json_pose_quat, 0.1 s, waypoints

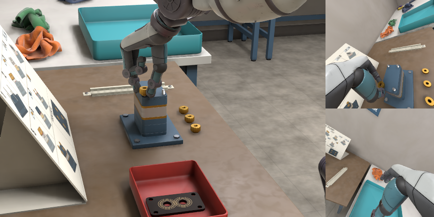R 545 -429 444, 0 0 -100, 100 0 0, 119, tips 21 -14 152, 30 130 154, 6 130 155. L 726 208 135, 0 1 -100, -73 68 0, 7, tips 22 -39 153, 23 -78 154, 9 -56 78. Camera 837 1343 585, -12 -91 -40, -99 13 1
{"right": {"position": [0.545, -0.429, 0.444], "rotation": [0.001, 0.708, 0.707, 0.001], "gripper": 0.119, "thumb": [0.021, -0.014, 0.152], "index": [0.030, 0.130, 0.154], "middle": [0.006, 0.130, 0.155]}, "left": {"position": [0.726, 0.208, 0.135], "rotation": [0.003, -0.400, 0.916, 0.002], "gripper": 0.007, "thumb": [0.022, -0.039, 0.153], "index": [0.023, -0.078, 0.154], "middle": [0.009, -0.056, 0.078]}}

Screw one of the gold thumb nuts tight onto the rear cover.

{"right": {"position": [0.544, -0.429, 0.444], "rotation": [0.000, 0.707, 0.707, 0.000]}, "left": {"position": [0.727, 0.205, 0.133], "rotation": [-0.001, -0.180, 0.984, -0.001], "gripper": 0.000, "thumb": [0.023, -0.054, 0.148], "index": [0.025, -0.064, 0.151]}}
